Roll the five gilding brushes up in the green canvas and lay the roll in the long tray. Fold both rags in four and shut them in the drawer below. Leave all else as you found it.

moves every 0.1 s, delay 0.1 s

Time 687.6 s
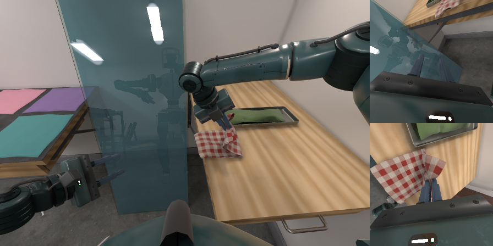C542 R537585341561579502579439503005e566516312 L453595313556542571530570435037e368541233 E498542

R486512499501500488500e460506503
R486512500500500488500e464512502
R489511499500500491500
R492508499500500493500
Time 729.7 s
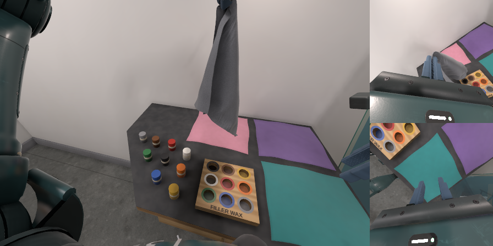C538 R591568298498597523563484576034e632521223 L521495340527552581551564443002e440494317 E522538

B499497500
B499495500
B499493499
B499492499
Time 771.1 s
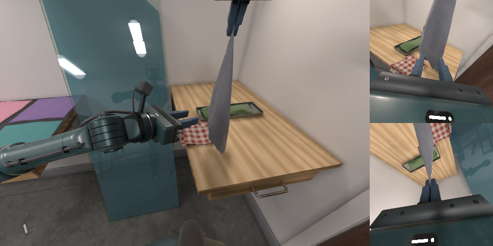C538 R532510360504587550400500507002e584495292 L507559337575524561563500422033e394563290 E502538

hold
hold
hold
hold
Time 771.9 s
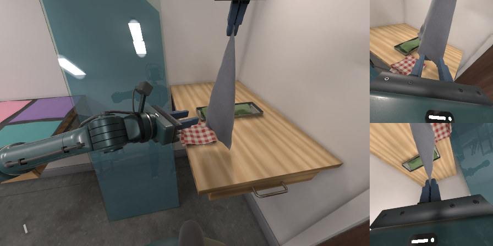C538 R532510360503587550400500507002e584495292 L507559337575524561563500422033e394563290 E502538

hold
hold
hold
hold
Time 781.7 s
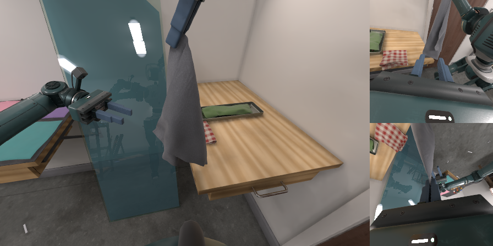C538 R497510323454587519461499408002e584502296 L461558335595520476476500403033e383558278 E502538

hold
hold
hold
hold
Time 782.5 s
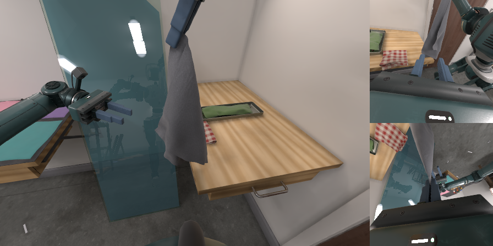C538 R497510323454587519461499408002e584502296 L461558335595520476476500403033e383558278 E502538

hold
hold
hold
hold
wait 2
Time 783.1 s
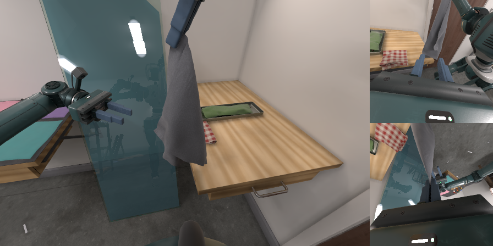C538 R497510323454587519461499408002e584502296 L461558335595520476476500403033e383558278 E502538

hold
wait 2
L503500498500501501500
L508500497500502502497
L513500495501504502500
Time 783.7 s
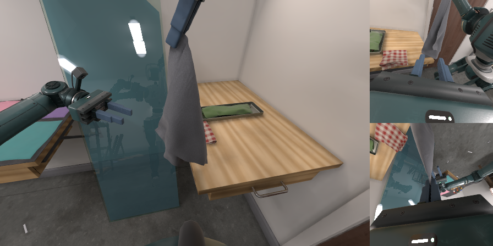C538 R497510323454587519461499408002e584502296 L462558335595521476475500403033e383558279 E502538

L516501494501505502497
L518501493501506503500
L518501493501506503500
L518503492501506503500
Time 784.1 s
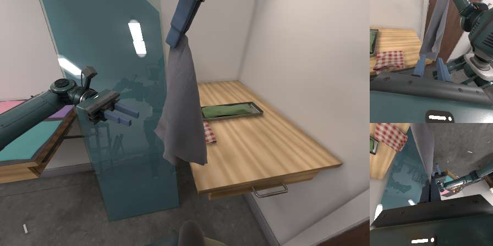C538 R497510323454587519461499408002e584501296 L468558332592525469468500405028e386558283 E502538

L517505491501505503500
L516506491501505503500
L515506492501504503500
L512505493501504502500
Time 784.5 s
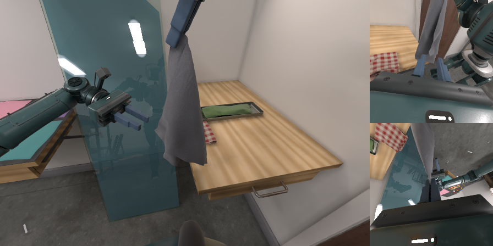C538 R497510323454587519461499408002e584501296 L476560329588529462461500408028e389559287 E502538

L509504495
L505503497
hold
hold
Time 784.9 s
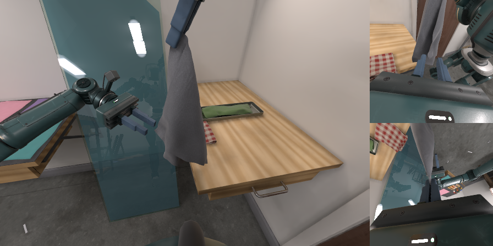C538 R497510323454587519461499408002e584502296 L479562327586531460458500409028e390560287 E502538

hold
L502500499500501501500e500496501
L504501498
L508502497500500500500
L510504496
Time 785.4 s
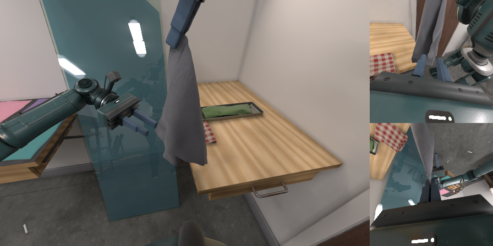C538 R497510323454587519461499408002e584502296 L480562326586532460458500409028e391560288 E502538

L510504495
L510504495
L508503496
L506502497
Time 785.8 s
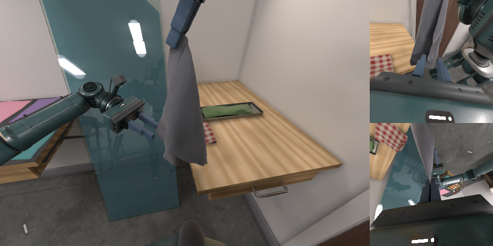C538 R497510323454587519461499408002e584502296 L484564324586531460458500409028e391561288 E502538

hold
hold
L500500500
hold
L500500500500500500494
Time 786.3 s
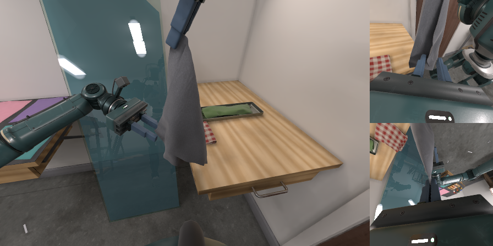C538 R497510323454587519461499408002e584502296 L485564324586531460458500409028e392561288 E502538

hold
L500500500500500500494
hold
L500500500500500500494
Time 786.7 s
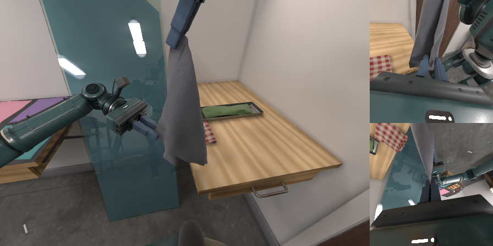C538 R497510323454587519461499408002e584502296 L485564324586531460458500409017e392561288 E502538

hold
L500500500500500500497
hold
L500500500500500500497
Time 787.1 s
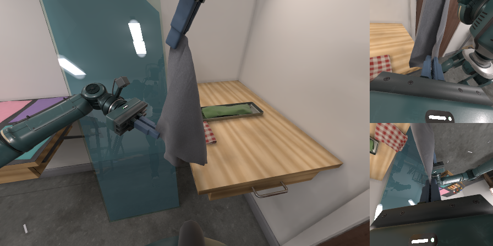C538 R497510323454587519461499408002e584502296 L485565324586531460458500409005e392561288 E502538

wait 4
L500500500500500500504
hold
R501500500500501500500 L501500500
R502500501500504499500 L501499501500499501500
R504500502500508499500 L502499501501498501500
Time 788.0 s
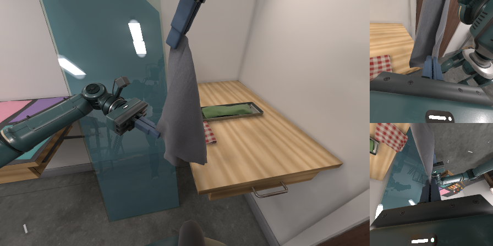C538 R497510323455587520459499409002e584501296 L486564324586532460458499409002e392561288 E502538

R505500503499512498500 L503498501501497502500
R507500504498514498500 L503498502501496502500
R507501504498514498500 L503498503501496502500
R508501504498515497500 L503498502501496502500
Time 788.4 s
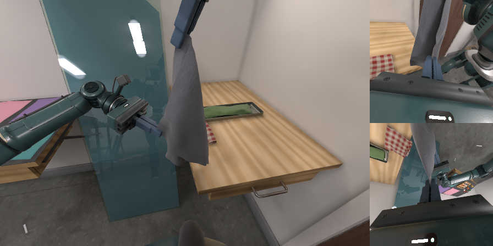C538 R499510325460588525445499417002e584499295 L487564325587534465462500407002e391560288 E502538

R508501503498515497500 L503498502501496502500
R507501503498515498500e499490493 L503498502501496502500
R507501503499515498500 L503498502501496502500
R508500503499515498500 L503498502501496503500
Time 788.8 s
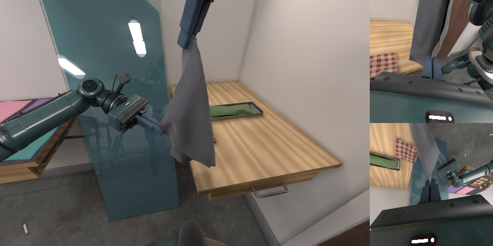C538 R503511326470590531426499433002e583495292 L488563325588537471468500405002e390559288 E502538

R508500503498515497500 L503498502501496503500
R508501503498515497500 L504498502501496502500
R507501503498515498500 L503498502501496502500
R509501502498515498500 L503497502501496503500
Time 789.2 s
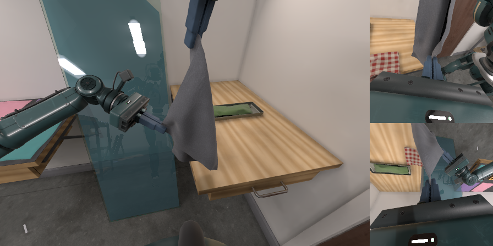C538 R506511327481592534413500450002e582493291 L490562326588541476474501404002e390557288 E502538

R511501502497514499500 L504497501500496503500
R513502502496514499500 L504497500500496503500
R514502503495515499500e502496496 L503497499501495504500e497489500
R514502502495515499500e502496496 L503496499501495505500
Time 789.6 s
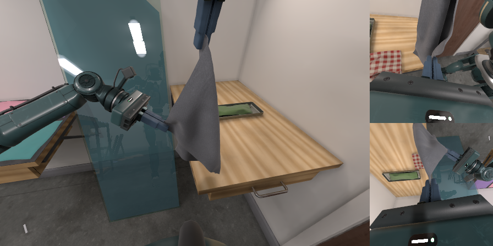C538 R511512328489594532405499470002e582491289 L491561326587546482480500402002e389554288 E502538

R514502501496514500500e503498497 L503496499500496504500
R514502502496514500500e503499498 L504496500500496504500
R514502503495514500500e502499498 L504496500501496504500
R514502502495514499500e501497496 L503497500501496504500
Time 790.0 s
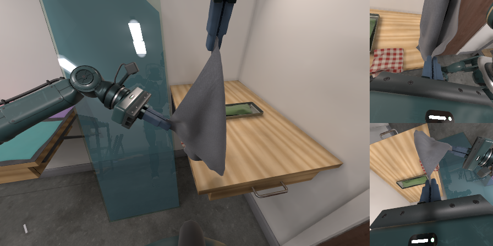C538 R517513329495596527401498490002e583491289 L493559326585551488486500401002e389550288 E502538

R514502501496515499500e502494493 L503497500501496504500
R514502501496515499500e502492492 L503496500500496504500
R514502502496514500500e502495495 L503496499501496504500
R513502502495514500500e502499498 L503497499501496504500
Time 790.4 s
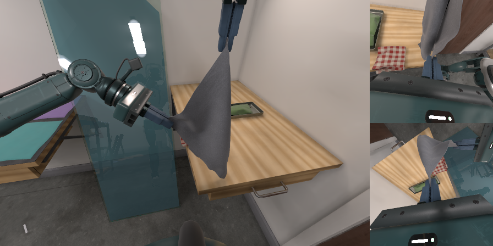C538 R523514330501598521401499511002e584488286 L494557326583556493491500400002e389547289 E502538

R513502502495514500500e501498498 L503496500500495504500
R514502501495515500500e501495494 L504495499500496505500
R515503501496515500500e503494492 L504495498500496505500
R515504501496514501500e506498495 L504495498500496506500
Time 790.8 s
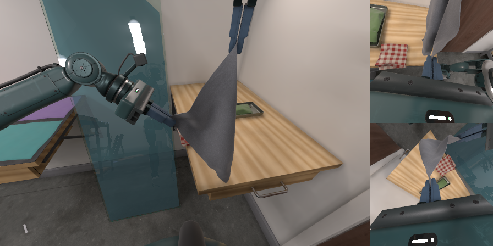C538 R529515331505599513405500532002e584487284 L495555326579561498498500400002e390543291 E502538

R515505500496514502500e509502497 L503494498500497507500
R517506500496514502500 L504493497500498508500
R517506500497514502500 L504493497500497508500
R517506500497514503500 L504492497500497507500
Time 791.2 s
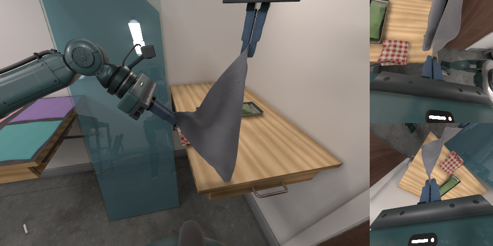C538 R536517331504600507414499550002e589488283 L497553325572570501502500400002e393538294 E502538

R516507499497515503500 L504492497500497507500
R516507500496515503500 L504493497499497508500
R517506500496514503500 L504493497499497508500
R517506500496514503500e512503495 L504493498500497508500
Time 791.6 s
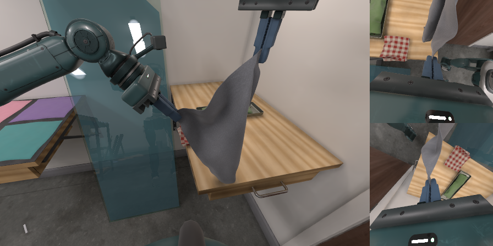C538 R542520331500600502426499567002e594490282 L499550323564577503506499400002e397532297 E502538

R517506500496514502500 L504492498500496508500
R516506500497514502500 L504492497500496508500
R516507500497514503500 L504492496500497507500
R517510499497515503500 L505491496499498509500
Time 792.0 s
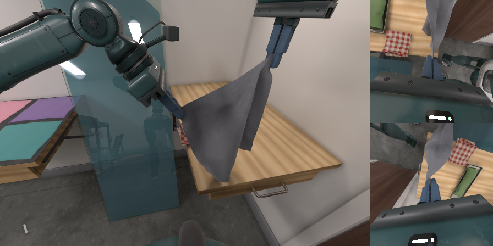C538 R549523331496600497441500581002e599492280 L500546322554584507511500401002e402525299 E502538

R517513498497515503500 L506489495498498511500
R518516497498514504500 L507487494498497513500
R518517496499514504500e521509487 L508486493498497513500
R518517496499515504500 L508486494498497513500
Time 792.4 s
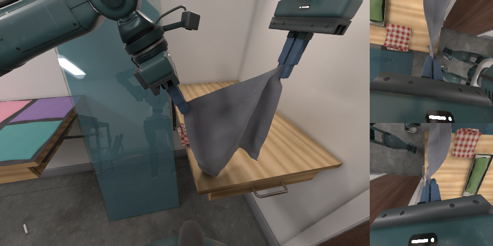C538 R557529330489599495460500592002e607497277 L503541320539592506515500401002e412516303 E502538

R518516497499515503500 L507486494498497513500
R517515498498513503500 L507487494499498512500e526476500
R513512498499510503500 L506490495499498509500e521480498
R508508498499507502500 L504494497499499506500
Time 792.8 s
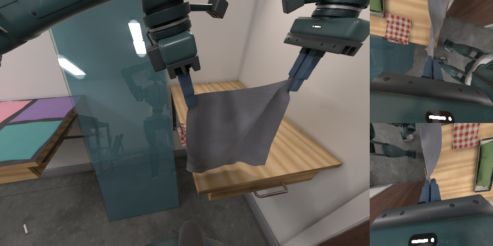C538 R563535328484599496478500597002e614501272 L506536317523597505519500402002e423506303 E502538

L501497499
hold
R500500500 L499500500
hold
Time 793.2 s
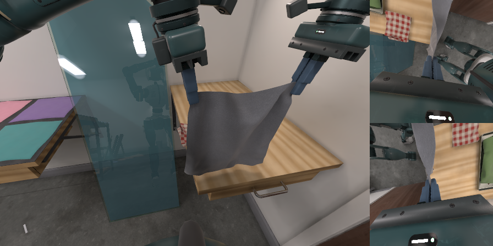C538 R564536328483598496480501598002e615502272 L506535317521598504519500402002e425505303 E502538

hold
hold
hold
hold
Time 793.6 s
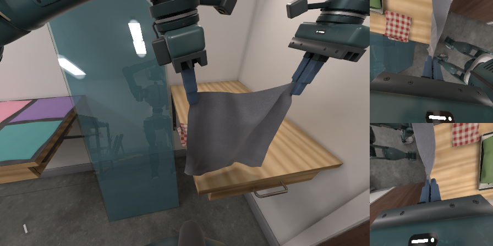C538 R564536328483598496480501598002e615502272 L506535317521598504519500402002e425505303 E502538

hold
hold
hold
hold
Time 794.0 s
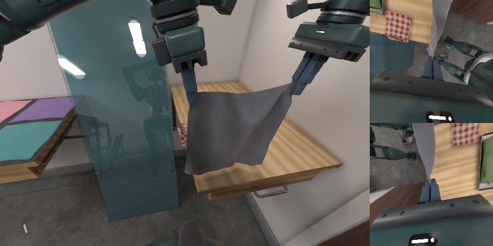C538 R564536328483598496480501598002e615502272 L506535317521598504519500402002e425505303 E502538

hold
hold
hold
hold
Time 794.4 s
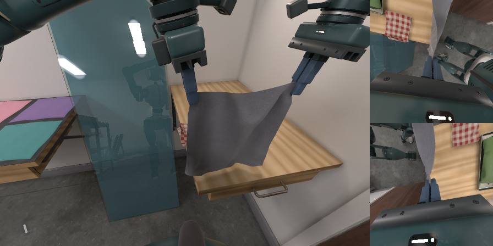C538 R564536328483598496480501598002e615502272 L506535317521598504519500402002e425505303 E502538

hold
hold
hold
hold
